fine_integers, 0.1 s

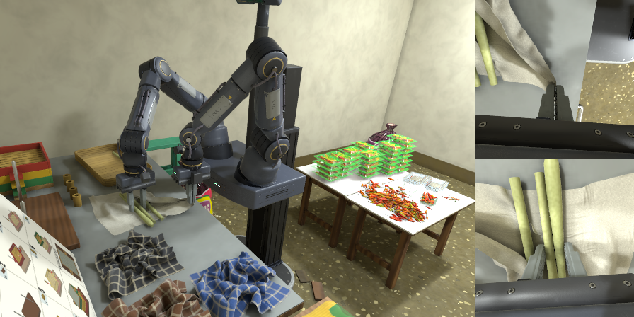R 505 67 797, 0 0 -100, 100 6 0, 29. L 355 156 828, -1 0 -100, -100 5 1, 2. Base. Camera 836 997 1390, -57 -72 -39, -80 59 7
50510,6686,79708,-21510,-22882,0,2902,35503,15647,82759,21652,-22688,-49,198,0,0,0

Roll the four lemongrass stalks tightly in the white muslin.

50690,6693,80459,-21494,-22874,3,2562,35507,15648,82762,21651,-22690,-51,294,7,1,0
